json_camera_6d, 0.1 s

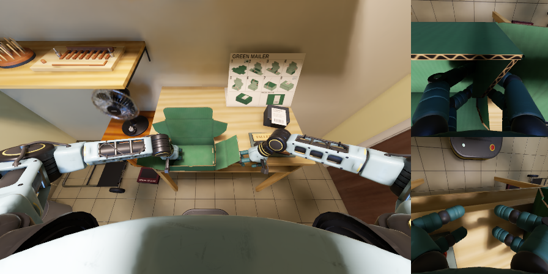R 197 126 668, -30 52 80, -95 -15 -26, 37, tips 19 -26 111, 19 27 111, -19 26 111, -19 -26 111. L -160 94 697, 0 29 96, -100 1 -1, 0, tips 21 3 130, 19 -12 130, -19 -7 128, -19 8 129. Base. Head 0 58. Camera 1523, 0 -53 -85
{"right": {"position": [0.197, 0.126, 0.668], "rotation": [0.016, 0.842, -0.539, -0.953, -0.150, -0.263], "gripper": 0.037, "thumb": [0.019, -0.026, 0.111], "index": [0.019, 0.027, 0.111], "middle": [-0.019, 0.026, 0.111], "ring": [-0.019, -0.026, 0.111]}, "left": {"position": [-0.160, 0.094, 0.697], "rotation": [0.007, 0.956, -0.292, -1.000, 0.006, -0.006], "gripper": 0.000, "thumb": [0.021, 0.003, 0.130], "index": [0.019, -0.012, 0.130], "middle": [-0.019, -0.007, 0.128], "ring": [-0.019, 0.008, 0.129]}, "base": [0.000, 0.000, 0.000], "head": [0.001, 1.011]}

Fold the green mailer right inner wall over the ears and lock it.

{"right": {"position": [0.152, 0.090, 0.671], "rotation": [0.012, 0.848, -0.529, -0.854, -0.266, -0.446], "gripper": 0.037, "thumb": [0.019, -0.027, 0.110], "index": [0.019, 0.027, 0.111], "middle": [-0.019, 0.026, 0.111], "ring": [-0.019, -0.026, 0.111]}, "left": {"position": [-0.160, 0.099, 0.703], "rotation": [0.018, 0.976, -0.218, -1.000, 0.017, -0.004], "gripper": 0.000, "thumb": [0.022, -0.002, 0.129], "index": [0.019, 0.001, 0.124], "middle": [-0.019, 0.002, 0.124], "ring": [-0.019, -0.002, 0.124]}, "base": [0.000, 0.000, 0.000], "head": [0.001, 1.011]}
